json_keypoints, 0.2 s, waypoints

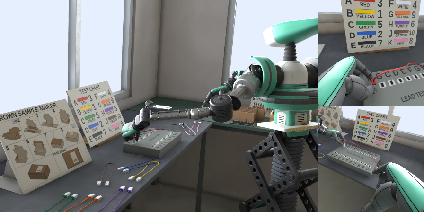R 300 237 198, -36 35 -87, 69 73 1, 72, tips 15 -12 123, 15 106 124, 6 44 75, -10 40 66, -21 39 60. L 294 705 74, 41 -49 -77, -73 -68 4, 1, tips 13 -35 125, 16 -59 125, 6 -44 65, -10 -42 58, -22 -41 52. Base. Camera -1364 1530 635, 85 -49 -21, -49 -87 6
{"right": {"points": [342.3, 195.3, 301.6, 268.0, 204.1, 197.2, 331.3, 270.8, 198.2], "thumb": [15.1, -12.3, 123.0], "index": [15.5, 105.5, 123.8], "middle": [5.9, 43.9, 74.6], "ring": [-10.2, 40.0, 66.4], "little": [-21.0, 39.3, 60.0]}, "left": {"points": [244.9, 763.9, 166.4, 286.4, 697.8, 74.6, 302.2, 712.3, 73.8], "thumb": [13.4, -34.9, 124.7], "index": [16.1, -58.6, 125.1], "middle": [6.0, -44.0, 65.1], "ring": [-9.9, -41.9, 57.6], "little": [-22.0, -41.5, 52.2]}, "base": [0.0, 0.0, 0.000]}

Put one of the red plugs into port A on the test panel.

{"right": {"thumb": [14.9, -12.0, 123.1], "index": [15.7, 105.6, 124.2], "middle": [5.9, 43.9, 74.5], "ring": [-10.2, 40.3, 66.3], "little": [-21.4, 39.3, 60.2]}, "left": {"points": [245.1, 763.2, 160.2, 286.5, 697.5, 68.1, 301.3, 711.0, 67.3], "thumb": [14.7, -42.4, 122.5], "index": [16.2, -52.3, 123.3], "middle": [5.9, -44.1, 65.2], "ring": [-9.9, -41.8, 57.6], "little": [-21.7, -41.5, 52.3]}, "base": [-0.1, -0.1, 0.000]}
